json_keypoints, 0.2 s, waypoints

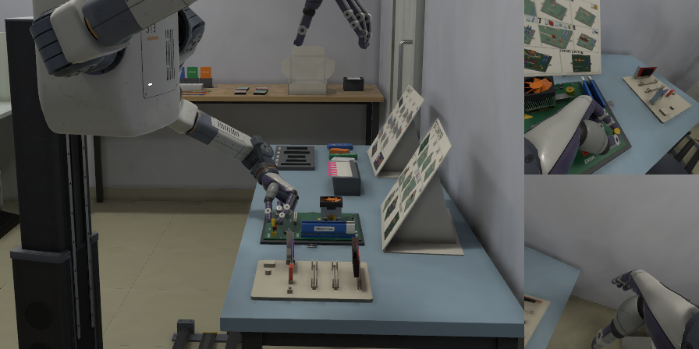R 451 17 1336, 0 0 -100, 100 0 0, 96, tips 15 -12 123, 21 106 124, 4 106 125, -13 107 122, -28 104 102. L 214 500 855, -5 -75 -66, -100 -2 9, 2, tips 14 -33 125, 16 -56 126, 7 -44 68, -10 -42 60, -22 -41 54. Base. Camera 749 -1410 1431, -28 93 -23, 96 29 0
{"right": {"points": [451.1, 17.1, 1456.1, 393.1, 17.1, 1336.1, 509.1, 17.1, 1336.1], "thumb": [14.9, -12.0, 123.1], "index": [21.1, 105.6, 124.2], "middle": [3.9, 106.3, 125.3], "ring": [-12.6, 106.7, 121.6], "little": [-28.1, 104.4, 102.2]}, "left": {"points": [220.1, 590.4, 934.2, 203.3, 500.0, 856.2, 225.4, 500.4, 854.2], "thumb": [14.5, -33.0, 125.0], "index": [16.4, -55.8, 126.4], "middle": [6.6, -44.4, 67.5], "ring": [-9.9, -41.6, 59.8], "little": [-21.7, -40.7, 54.2]}, "base": [0.0, 0.0, 0.000]}

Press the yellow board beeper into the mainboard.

{"left": {"points": [224.3, 590.5, 924.7, 205.0, 499.7, 847.9, 224.9, 499.5, 845.8], "thumb": [15.5, -40.1, 123.1], "index": [17.4, -48.7, 124.2], "middle": [6.6, -44.4, 67.6], "little": [-21.3, -40.7, 54.3]}, "base": [0.0, 0.2, 0.000]}
